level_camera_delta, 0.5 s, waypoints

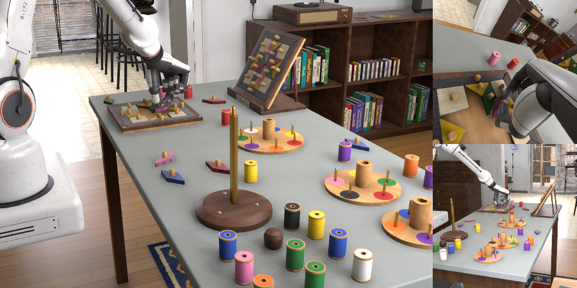R -164 461 1480, 2 100 5, 42 -6 91, 0, tips 25 49 154, 26 77 156, 9 64 89, -14 61 79, -31 59 72. Base. Camera 1246, -1 37 93, 100 1 0

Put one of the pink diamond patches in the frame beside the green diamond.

R500501500499493500501t501506498i501495498m500500500r500500500l501500500 B500500500
